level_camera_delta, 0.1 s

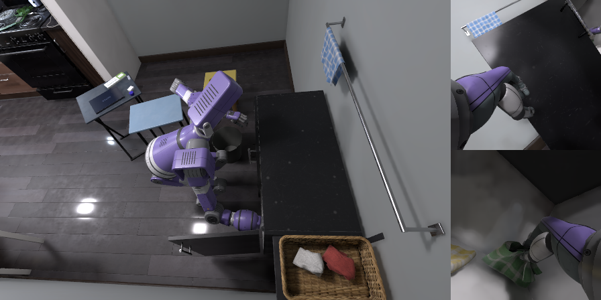R 265 1220 243, 82 56 -11, 55 -83 -7, 0, tips 13 36 125, 20 51 126, 3 51 126, -13 47 122. L -48 1191 929, 60 77 -24, -71 64 29, 30, tips 15 -24 124, 21 -70 125, 4 -70 125, -13 -70 122. Base. Camera 1750, -13 84 52, 99 15 0

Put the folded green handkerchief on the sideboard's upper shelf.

R496502499497500503501t505527489i499484493m501492496r500500499 L500500500500500500499t500500500m500500500 B500500500
